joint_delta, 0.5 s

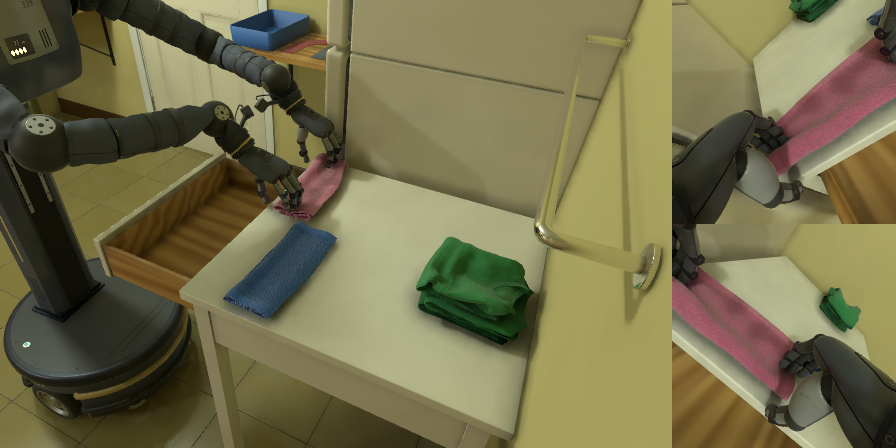R joints 64 3 -84 67 23 -65 71, 642 77 822, 12 1 -99, 99 9 12, 51, tips 15 14 124, 21 80 126, 4 80 125, -13 81 122, -28 83 110. L joints 41 43 -47 86 35 -53 32, 648 277 820, 11 -1 -99, -99 8 -11, 51, tips 15 -13 124, 21 -80 125, 4 -80 125, -13 -80 122, -28 -82 110. Torso joints 684. Base. Camera 1050 -684 1422, -27 74 -61, 93 36 4

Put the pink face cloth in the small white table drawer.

R492507498526482482523499t500500500i500500499m500499501r500500500l500500500 L487512502518502510499499t500499500i500500501m501500500r500500500l500500500 B500500500
